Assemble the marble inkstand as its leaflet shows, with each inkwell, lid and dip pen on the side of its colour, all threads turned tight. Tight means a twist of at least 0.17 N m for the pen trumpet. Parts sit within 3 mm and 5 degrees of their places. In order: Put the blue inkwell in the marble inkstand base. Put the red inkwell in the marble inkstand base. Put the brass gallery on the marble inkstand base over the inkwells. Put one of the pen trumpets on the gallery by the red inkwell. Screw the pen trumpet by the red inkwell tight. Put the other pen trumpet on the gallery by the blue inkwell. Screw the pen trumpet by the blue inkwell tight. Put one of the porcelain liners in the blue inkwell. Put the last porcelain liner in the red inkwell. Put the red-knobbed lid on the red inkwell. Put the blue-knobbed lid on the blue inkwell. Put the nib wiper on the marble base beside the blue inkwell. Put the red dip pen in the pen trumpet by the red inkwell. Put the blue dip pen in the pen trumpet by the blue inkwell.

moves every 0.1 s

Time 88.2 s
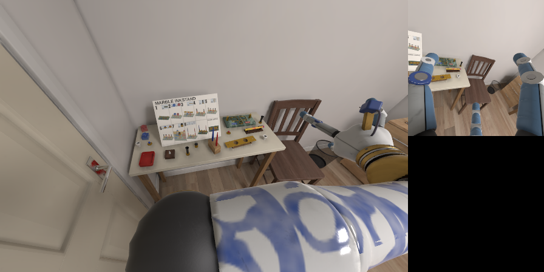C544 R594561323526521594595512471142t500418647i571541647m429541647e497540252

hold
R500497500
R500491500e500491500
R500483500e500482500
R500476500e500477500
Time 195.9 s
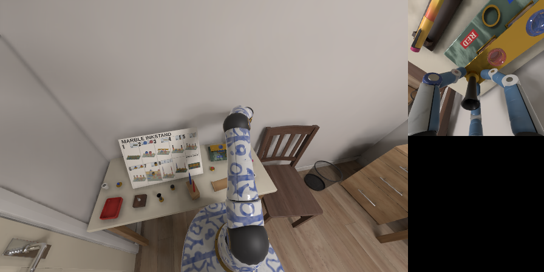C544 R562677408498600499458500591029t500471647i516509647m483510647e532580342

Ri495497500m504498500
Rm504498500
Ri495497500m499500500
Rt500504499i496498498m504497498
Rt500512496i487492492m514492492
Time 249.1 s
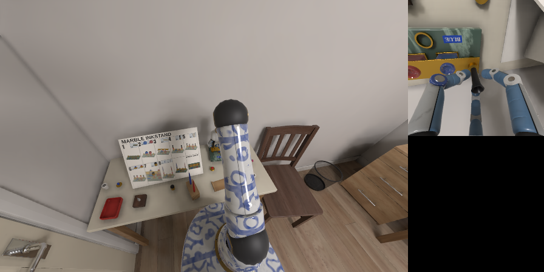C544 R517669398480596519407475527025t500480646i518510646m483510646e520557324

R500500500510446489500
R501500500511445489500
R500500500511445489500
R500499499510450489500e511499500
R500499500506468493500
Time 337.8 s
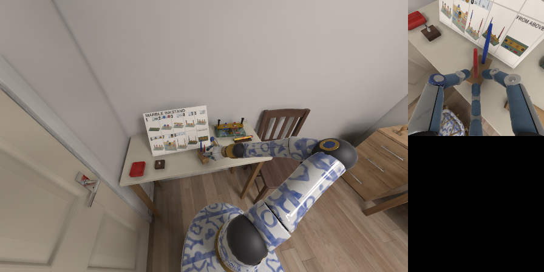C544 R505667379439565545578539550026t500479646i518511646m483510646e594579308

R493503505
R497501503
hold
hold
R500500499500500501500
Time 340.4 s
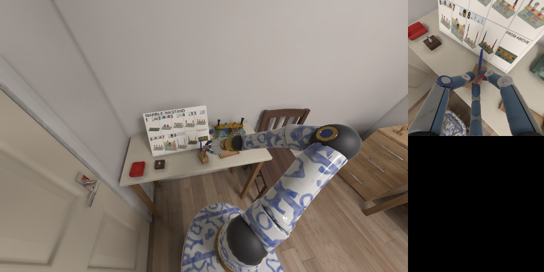C544 R505656382440565547579539547014t500489646i511506648m481511646e579559304

R528461531497514497500t500499501i499500499e432450486
R536470540497517497500e449472495
R540477544497518497500i500501500e464488504
R542483546497519497500e476498511
R543487547498520497500e482503516
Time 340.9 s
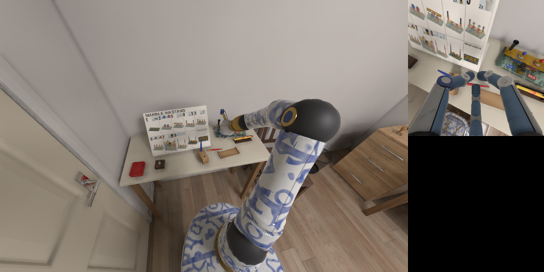C544 R524639403460572557591537518014t500488647i510505647m481511646e554544303

R544490548500520497500e485507521
R544492548501520498500
R545494548502521498500
R544496547503520498500
R543497547504520499500
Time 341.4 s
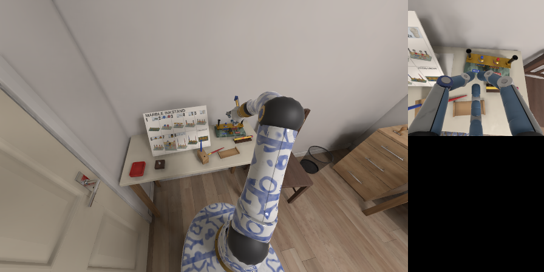C544 R546634426482572567593535487014t500488647i510506647m481511646e547550316

R542499547505519499500
R543502547506519499500
R542504546506517499500
R539508543506514500500
R532512536505509500500
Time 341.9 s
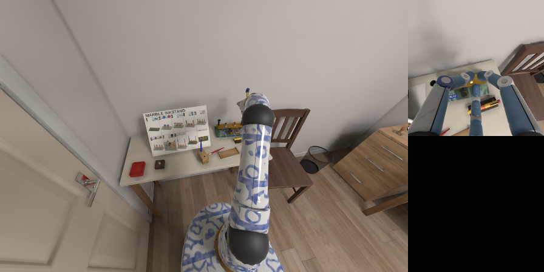C544 R571634453506566575584538460014t500488647i510506647m481511646e543567333

R521513523503505499500
R513511512
R505508504
hold
hold
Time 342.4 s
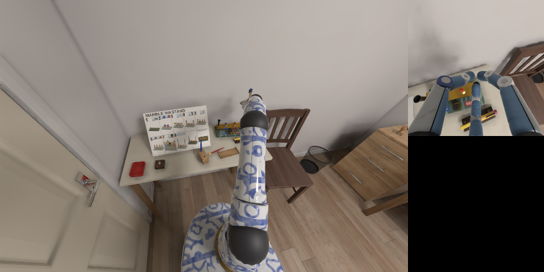C544 R577637460509564576582538457014t500488647i510506647m481511646e545576338

hold
hold
R498498498499498498500t500492500i507504500m502499500
R494495494497495495500t500486500i512507500m497502500
R485493485492488487500t500486500i512507500m496503500
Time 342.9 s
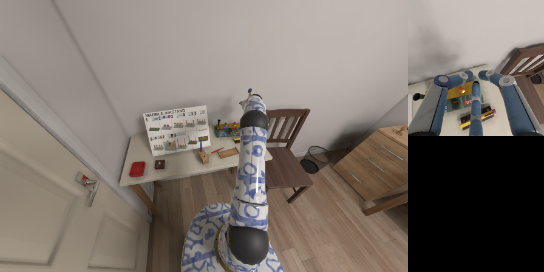C544 R576637459509565575585535460021t500482647i514508647m482511646e544574337

R476494475488480480500
R468499467484473475500t500497500
R465505463482469474500
R462509462481466474500
R461511461481464475500
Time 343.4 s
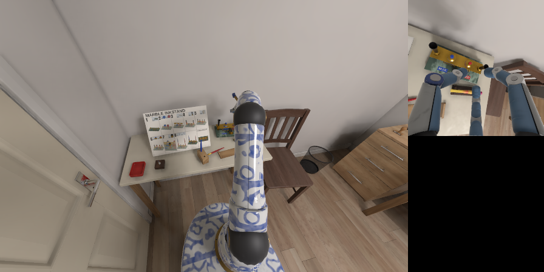C544 R559638442507580560599488504037t500474647i523513647m477514646e535562329

R462513461482463477500
R462516461481461479500
R462519462481459481500
R462521462481457482500
R463523463482456485500
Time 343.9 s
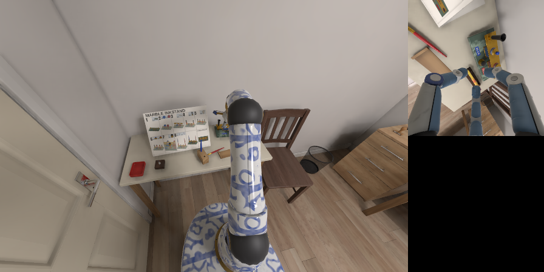C544 R539647421505593537560468574037t500474647i523513647m477514646e529555324

R464525465482457488500
R466529466483456490500
R468532468483456493500
R471537471484457495500
R474541475485460497500
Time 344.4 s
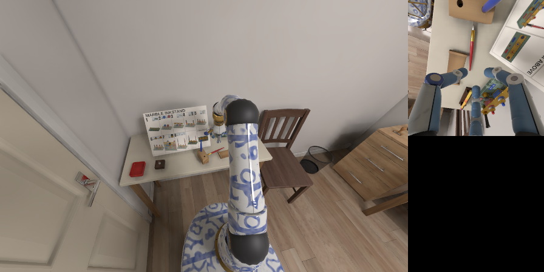C544 R521663403501599511482489598037t500474647i523513647m477514646e528558326

R481542482489470499500
R488538488493482501500
R494528493497491501500
R497516497
R499506499
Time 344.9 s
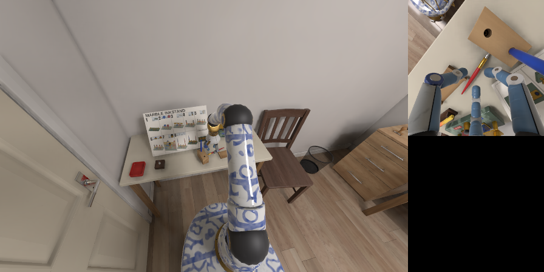C544 R515679396500600500452500588037t500474647i523513647m477514646e528566333

R500502500500500500500
hold
hold
hold
R502501503
R504504507
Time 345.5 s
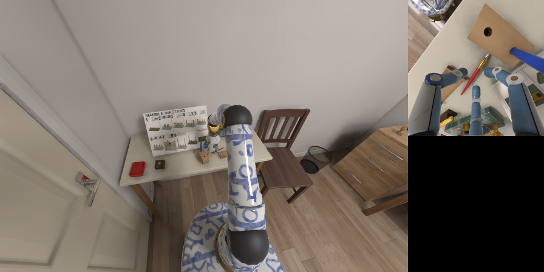C544 R516680397500600500452500588037t500474647i523513647m477514646e528567334

R506507511500499500500
R508509514
R506513511
R504516506
R502516502
